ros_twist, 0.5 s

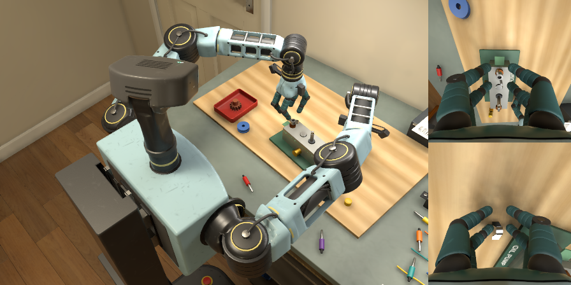R 620 -99 27, -1 0 -100, -95 -30 1, 21, tips 19 -19 131, 19 19 131, -19 19 131, -19 -19 131. L 531 81 135, 0 0 -100, 100 -8 0, 27, tips 19 21 131, 19 -22 131, -19 -22 131, -19 22 131. Base. Camera -168 -531 1033, 37 56 -75, 77 -63 -9

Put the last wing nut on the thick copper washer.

right_twist: {linear: {x: 0.000, y: 0.000, z: 0.000}, angular: {x: 0.00, y: 0.00, z: 0.00}}
right_gripper: {position: 0.004}
right_thumb: {thumb_x: 0.000, thumb_y: 0.018, thumb_z: 0.000}
right_index: {index_x: 0.000, index_y: -0.020, index_z: 0.000}
right_middle: {middle_x: 0.000, middle_y: -0.016, middle_z: -0.001}
right_ring: {ring_x: 0.000, ring_y: 0.019, ring_z: -0.001}
left_twist: {linear: {x: 0.000, y: 0.000, z: 0.000}, angular: {x: 0.00, y: 0.00, z: 0.00}}
left_gripper: {position: 0.027}
left_thumb: {thumb_x: 0.000, thumb_y: 0.000, thumb_z: 0.000}
left_index: {index_x: 0.000, index_y: 0.000, index_z: 0.000}
left_middle: {middle_x: 0.000, middle_y: 0.000, middle_z: 0.000}
left_ring: {ring_x: 0.000, ring_y: 0.000, ring_z: 0.000}
cmd_vel: {linear: {x: 0.000, y: 0.000}, angular: {z: 0.000}}
